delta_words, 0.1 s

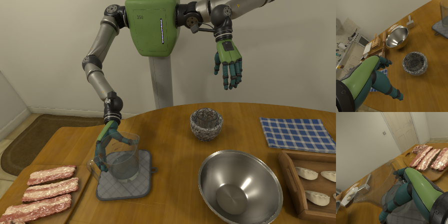R -192 487 346, 64 37 -67, -72 -1 -69, 96, tips 16 -26 113, 21 110 122, 3 103 125, -13 99 121, -27 98 106. L 183 367 599, 0 100 -1, -18 1 98, 96, tips 15 9 124, 21 -103 125, 4 -102 125, -13 -103 122, -27 -101 104. Camera 587, -4 66 75, 100 7 0

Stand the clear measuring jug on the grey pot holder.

R down 4 away 1 tipaway 0t503539513i500480506m500485500r501495501l500500500 L right 0t500499500i500500500m500499500r500500500l500498499
